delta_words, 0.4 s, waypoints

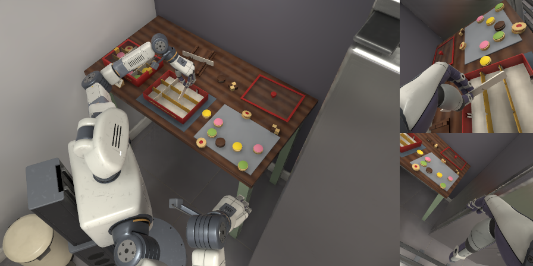R 53 903 312, 0 100 0, 58 0 81, 96, tips 15 -12 123, 21 106 124, 4 106 125, -13 107 122, -28 104 102. L -77 1142 1021, 5 100 -2, -93 6 35, 0, tips 15 -39 124, 24 -52 125, 7 -52 125, -11 -42 56, -22 -42 51. Base. Camera 1238, -1 83 55, 100 1 0

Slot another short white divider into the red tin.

R right 0 L left 7 down 7 near 47 cw 18 open 1t501490497i499504498m499506497r500500500l500500500 B500500500
